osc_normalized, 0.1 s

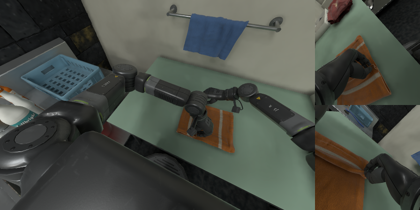R 522 -49 42, 2 24 -97, 8 97 24, 0, tips 17 48 120, 21 60 126, 4 55 124, -13 52 122, -27 54 110. L 323 -63 42, -1 19 -98, -6 98 19, 0, tips 19 -44 122, 21 -60 126, 4 -57 125, -13 -52 122, -27 -53 109. Base. Head 26 54. Camera 76 30 576, 49 25 -83, 43 -90 -2

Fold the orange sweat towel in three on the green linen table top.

[0.000, -0.016, -0.014, 0.009, 0.001, 0.000, 0.99, 0.000, 0.000, 0.000, 0.000, 0.000, 0.000, 0.000, 0.000, 0.000, 0.000, 0.000, 0.000, 0.000, 0.000, 0.000, 0.001, -0.017, -0.015, 0.009, 0.003, 0.000, 1.00, 0.000, 0.000, 0.000, 0.000, 0.000, 0.000, 0.000, 0.000, 0.000, 0.000, 0.000, 0.000, 0.000, 0.000, 0.000, 0.000, 0.000, 0.000, 0.000, 0.000]
